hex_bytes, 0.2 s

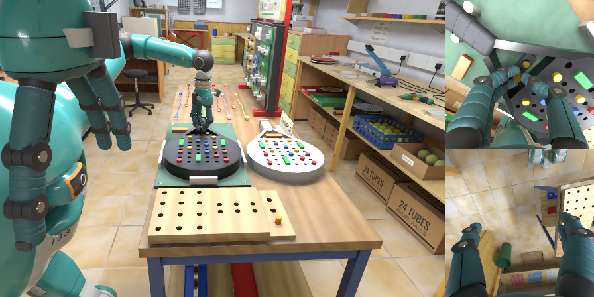R -123 136 220, 0 100 0, 4 0 100, 126, tips 0 -75 146, 12 74 147, -12 74 147. L -59 385 955, 0 100 1, 68 1 -74, 1, tips 0 9 145, 12 -8 146, -12 -10 147. Base. Camera 445, 2 44 90, 100 -4 0

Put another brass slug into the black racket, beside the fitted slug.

8008008008008008000008008008008008008008008008008007FD812800800800FFF800800800800800800800800800800800800
